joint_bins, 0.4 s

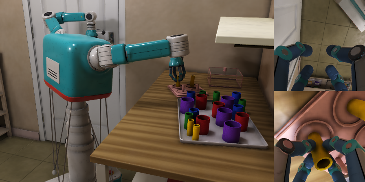R joints 91 65 -79 102 -90 95 -13, 486 -305 60, 3 -24 -97, -37 -91 21, 18, tips 0 -16 122, 15 0 122, 0 16 122, -15 0 122. L joints 141 108 -118 131 -65 93 -45, 302 385 161, -1 0 -100, 0 -100 0, 31, tips 0 23 123, 22 0 123, 0 -22 123, -22 0 123. Torso joints 331. Base. Camera -526 -1282 474, 56 76 -33, 81 -59 1

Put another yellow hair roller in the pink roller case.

128 128 128 128 128 128 128 41 128 121 131 139 129 133 128 136 131 116 129 134 128 128 128 128 128 128 128 64 128 128 128 128 128 128 128 128 128 128 128 128 128 128 128 128
